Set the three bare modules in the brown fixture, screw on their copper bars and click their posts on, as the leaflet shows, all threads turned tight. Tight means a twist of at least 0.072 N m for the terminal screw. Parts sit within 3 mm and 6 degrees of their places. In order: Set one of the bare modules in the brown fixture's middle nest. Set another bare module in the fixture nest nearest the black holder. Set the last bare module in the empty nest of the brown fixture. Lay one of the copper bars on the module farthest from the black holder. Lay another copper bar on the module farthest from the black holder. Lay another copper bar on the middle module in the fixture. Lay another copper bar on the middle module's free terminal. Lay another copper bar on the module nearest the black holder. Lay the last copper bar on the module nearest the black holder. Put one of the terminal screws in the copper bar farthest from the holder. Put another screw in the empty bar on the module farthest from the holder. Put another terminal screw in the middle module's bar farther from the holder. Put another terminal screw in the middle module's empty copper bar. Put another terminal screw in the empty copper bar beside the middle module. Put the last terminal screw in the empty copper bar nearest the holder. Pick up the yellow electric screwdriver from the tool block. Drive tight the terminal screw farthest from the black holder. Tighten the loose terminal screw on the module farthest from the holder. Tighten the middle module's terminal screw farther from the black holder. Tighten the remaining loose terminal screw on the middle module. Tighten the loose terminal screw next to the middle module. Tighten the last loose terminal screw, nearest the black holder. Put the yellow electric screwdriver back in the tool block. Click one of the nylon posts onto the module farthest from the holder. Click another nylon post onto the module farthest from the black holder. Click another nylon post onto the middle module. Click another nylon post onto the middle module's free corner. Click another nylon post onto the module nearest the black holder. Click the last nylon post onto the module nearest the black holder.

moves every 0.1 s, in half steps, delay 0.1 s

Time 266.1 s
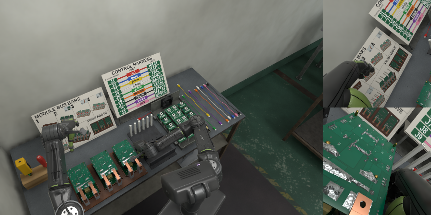C551 R484830424498600503445497584010t517529607i518565608m506543574r490540566l479540559e566768437 L412740396500600500508500400096t515522618i521385619m504385620r487384616l472387596e434717305

R501498498
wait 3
R501504498
R501512498
R501516496
R501514498
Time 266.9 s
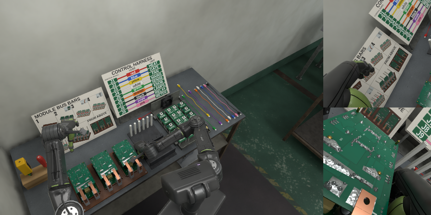C551 R484832424498600503445497584010t517529607i518565608m506543574r490540566l479540559e566769437 L412740396500600500508500400096t515522618i521385619m504385620r487384616l472387596e434717305

R501514498
R501512498
R501514498500500498500
R504516499
hold
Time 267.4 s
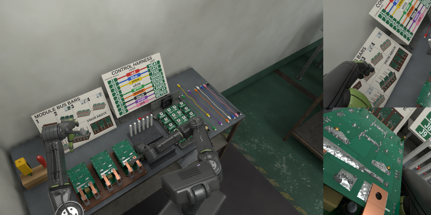C551 R483835423498600504445496583010t517529607i518565608m506543574r490540566l479540559e565771436 L412740396500600500508500400096t515522618i521385619m504385620r487384616l472387596e434717305

hold
R506508501
R506506501m501501500
hold
R506504501
R506502501
Rm500500501r499500500
R507500502
hold
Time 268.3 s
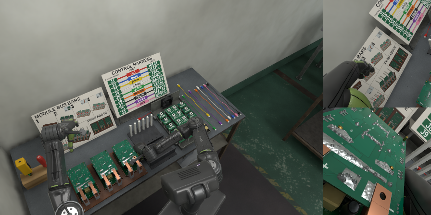C551 R483835423498600503445496583010t517529607i518565608m506544574r490540566l479540559e565771436 L412740396500600500508500400096t515522618i521385619m504385620r487384616l472387596e434717305

hold
R504492501
R504480501
R504462501e501476506
R502446500r501500500
R501438498
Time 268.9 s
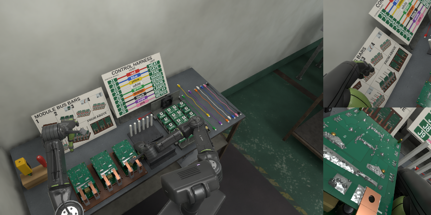C551 R484830424498600503445497584010t517529607i518565608m506544575r490540566l479540559e566767437 L412740397500600500508500400096t515522618i521385619m504385620r487384616l472387596e434716305

R501440496
R501450498
R502468500
R500482500
hold
